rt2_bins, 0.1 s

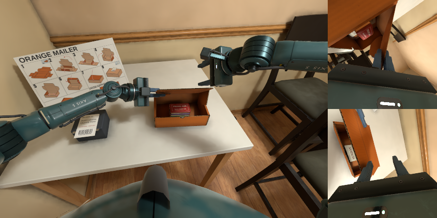R 553 -168 248, 67 31 -67, 71 -2 70, 56. L 582 -20 145, 35 -87 -34, 70 0 72, 8. Base. Head -3 46. Camera 109 -5 530, 70 -4 -72, -5 -100 0

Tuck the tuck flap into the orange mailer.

0 124 141 129 116 127 116 125 128 128 128 128 128 128 242 128 128 128 128 128
